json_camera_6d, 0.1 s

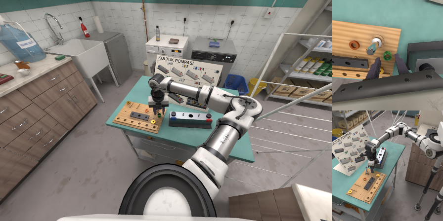R -43 13 693, 0 66 75, 100 -5 5, 39. Camera 1455, 0 -66 -75
{"arm": {"position": [-0.043, 0.013, 0.693], "rotation": [-0.070, -0.747, 0.661, 0.998, -0.051, 0.047], "gripper": 0.039}}

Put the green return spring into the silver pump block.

{"arm": {"position": [-0.043, 0.020, 0.700], "rotation": [-0.068, -0.748, 0.660, 0.998, -0.049, 0.047], "gripper": 0.036}}
